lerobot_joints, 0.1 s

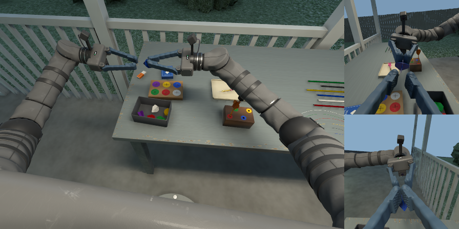R joints 55 16 -58 78 -70 52 -98, 574 167 240, -2 100 -9, 97 4 24, 0. L joints 36 42 -19 75 -83 102 -123, 574 239 226, 7 -99 -11, -97 -4 -24, 14. Camera 91 11 615, 56 9 -83, 15 -99 0
{"right_j1.pos": 55.1, "right_j2.pos": 15.7, "right_j3.pos": -58.3, "right_j4.pos": 77.8, "right_j5.pos": -69.7, "right_j6.pos": 52.3, "right_j7.pos": -97.6, "right_grip.pos": 0, "left_j1.pos": 35.8, "left_j2.pos": 42.4, "left_j3.pos": -18.9, "left_j4.pos": 74.6, "left_j5.pos": -83.4, "left_j6.pos": 101.9, "left_j7.pos": -123.3, "left_grip.pos": 11}

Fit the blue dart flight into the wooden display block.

{"right_j1.pos": 55.1, "right_j2.pos": 15.7, "right_j3.pos": -58.3, "right_j4.pos": 77.8, "right_j5.pos": -69.7, "right_j6.pos": 52.3, "right_j7.pos": -97.5, "right_grip.pos": 0, "left_j1.pos": 34.8, "left_j2.pos": 40.9, "left_j3.pos": -18.7, "left_j4.pos": 76.6, "left_j5.pos": -83.6, "left_j6.pos": 98.9, "left_j7.pos": -121.0, "left_grip.pos": 11}
